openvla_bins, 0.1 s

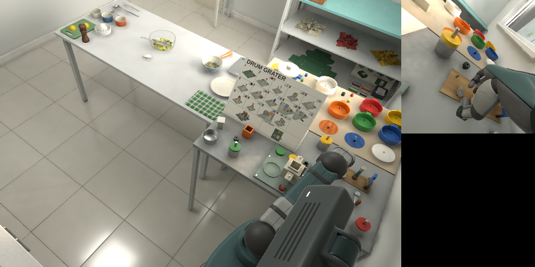R 696 179 1537, -7 63 77, 74 -49 47, 18, tips 17 23 106, 17 68 108, 6 43 75. Base. Camera 2150, 7 -63 -78

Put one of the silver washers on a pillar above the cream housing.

131 129 130 127 129 129 46 128 128 128 128 128 128 128 128 128 128 128 128
